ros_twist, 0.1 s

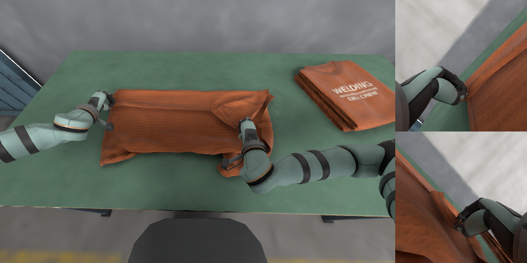R 475 -151 31, 60 -5 -80, 80 -8 60, 1, tips 14 35 103, 17 48 105, 3 48 104. L 595 337 27, 54 0 -84, -84 -1 -54, 0, tips 13 -37 102, 17 -48 104, 4 -47 104. Base. Head 0 45. Camera 186 1 470, 53 0 -85, 0 -100 0

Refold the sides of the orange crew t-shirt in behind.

right_twist: {linear: {x: -0.006, y: 0.000, z: -0.011}, angular: {x: 0.00, y: 0.00, z: 0.00}}
right_gripper: {position: 0.000}
right_thumb: {thumb_x: 0.000, thumb_y: 0.000, thumb_z: 0.000}
right_index: {index_x: 0.000, index_y: 0.000, index_z: 0.000}
right_middle: {middle_x: 0.000, middle_y: 0.000, middle_z: 0.000}
left_twist: {linear: {x: 0.000, y: 0.000, z: 0.000}, angular: {x: 0.00, y: 0.00, z: 0.00}}
left_gripper: {position: 0.000}
left_thumb: {thumb_x: 0.000, thumb_y: 0.000, thumb_z: 0.000}
left_index: {index_x: 0.000, index_y: 0.000, index_z: 0.000}
left_middle: {middle_x: 0.000, middle_y: 0.000, middle_z: 0.000}
cmd_vel: {linear: {x: 0.000, y: 0.000}, angular: {z: 0.00}}
head: {pan: 0.00, tilt: 0.00}
